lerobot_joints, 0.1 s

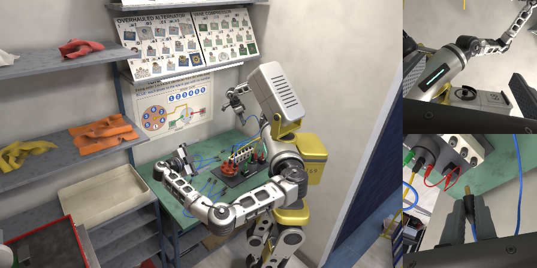R joints 27 125 -57 104 -62 87 -28, 142 -543 261, -41 13 -90, 13 -97 -20, 13. L joints 82 33 -76 77 -16 92 -130, 387 38 413, -69 -71 -13, 41 -53 74, 110. Torso joints 478. Base. Camera 342 911 1043, 4 -86 -52, -100 -5 -1
{"right_j1.pos": 26.9, "right_j2.pos": 125.4, "right_j3.pos": -56.9, "right_j4.pos": 104.3, "right_j5.pos": -62.1, "right_j6.pos": 87.0, "right_j7.pos": -27.9, "right_grip.pos": 12, "left_j1.pos": 82.3, "left_j2.pos": 32.8, "left_j3.pos": -75.9, "left_j4.pos": 77.4, "left_j5.pos": -15.7, "left_j6.pos": 91.7, "left_j7.pos": -130.4, "left_grip.pos": 100, "t1.pos": 478.2, "forward.pos": 0.0, "left.pos": 0.0, "turn_left.pos": 0.0}

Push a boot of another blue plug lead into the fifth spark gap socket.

{"right_j1.pos": 18.8, "right_j2.pos": 121.9, "right_j3.pos": -53.9, "right_j4.pos": 104.7, "right_j5.pos": -63.7, "right_j6.pos": 90.0, "right_j7.pos": -14.6, "right_grip.pos": 0, "left_j1.pos": 82.3, "left_j2.pos": 32.8, "left_j3.pos": -75.9, "left_j4.pos": 77.4, "left_j5.pos": -15.7, "left_j6.pos": 91.7, "left_j7.pos": -130.4, "left_grip.pos": 100, "t1.pos": 478.1, "forward.pos": -0.1, "left.pos": 0.1, "turn_left.pos": 0.0}
